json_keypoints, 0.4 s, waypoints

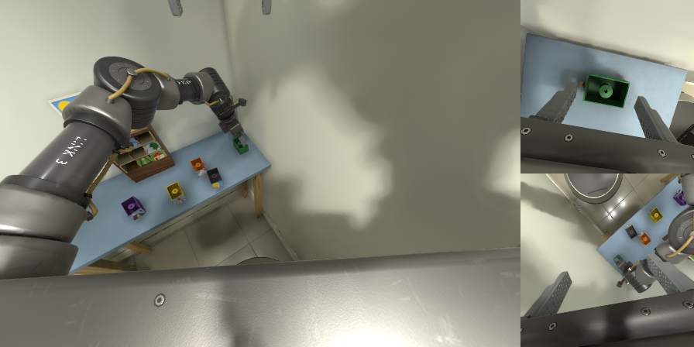R 441 31 570, 0 0 -100, 0 100 0, 110. L 689 60 78, 13 -23 -96, -87 -48 0, 83. Base. Camera 121 -4 637, 55 -3 -84, -6 -100 0
{"right": {"points": [440.9, 30.5, 690.0, 440.9, -34.5, 570.0, 440.9, 95.5, 570.0]}, "left": {"points": [673.4, 87.7, 193.3, 643.9, 35.2, 77.4, 734.3, 85.2, 77.8]}, "base": [0.0, 0.0, 0.000]}

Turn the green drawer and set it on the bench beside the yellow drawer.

{"right": {"points": [440.7, 30.4, 690.2, 440.7, -34.6, 570.2, 440.7, 95.4, 570.2]}, "left": {"points": [673.4, 87.5, 162.1, 643.9, 35.0, 46.2, 734.2, 85.4, 46.5]}}
